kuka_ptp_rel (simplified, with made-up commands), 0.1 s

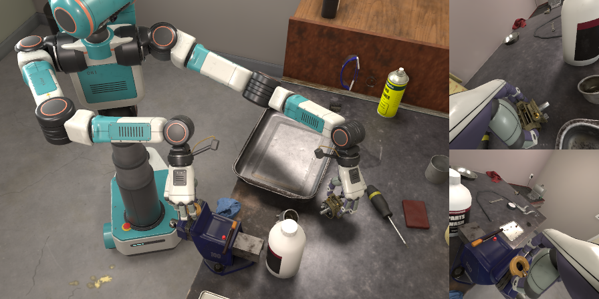R joints 98 -11 -89 65 -123 88 -87, 582 207 158, 2 10 -99, 97 -25 0, 35, tips 15 19 122, 24 69 123, 6 69 123, -8 28 67, -17 30 58. L joints 58 57 -19 41 63 -74 -13, 562 633 45, -9 -21 -97, -96 -25 14, 51, tips 15 -14 122, 24 -81 123, 6 -77 123, -8 -28 66, -17 -31 57. Torso joints 408. Camera 1267 183 1174, -65 11 -75, 17 98 -1

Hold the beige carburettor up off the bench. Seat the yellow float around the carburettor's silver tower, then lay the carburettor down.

R: GRIP(20.6)
R: SET_index({index_x 0.0, index_y -1.0, index_z 0.0})
L: GRIP(35.9)
